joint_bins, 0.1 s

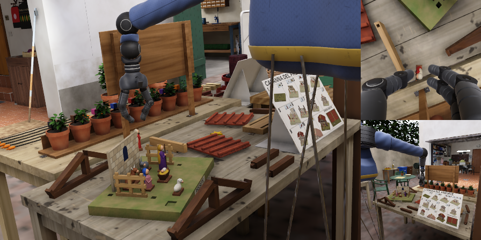R joints 81 15 -106 57 -68 4 65, 941 -90 155, -1 4 -100, 35 93 4, 28, tips 0 -26 177, 15 25 178, -15 25 178. Torso joints 912. Base. Camera -355 817 554, 73 -64 -26, -67 -73 -9

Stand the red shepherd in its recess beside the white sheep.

127 125 126 119 129 131 122 47 128 128 128 128 128 128 128 128 128 128 128 128 128
